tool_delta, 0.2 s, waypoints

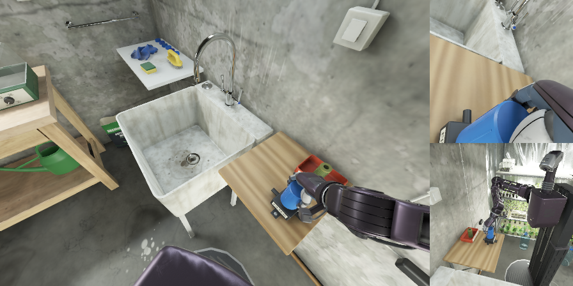R 228 451 182, 0 100 0, -4 0 100, 48, tips 12 10 105, 18 70 106, 4 71 106, -11 65 102, -24 66 92. Base. Camera 548, 0 77 63, 100 0 0

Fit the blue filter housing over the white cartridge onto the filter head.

R500500503501500555486t501525495i499484498m500490498r501497499l500500500 B500500500
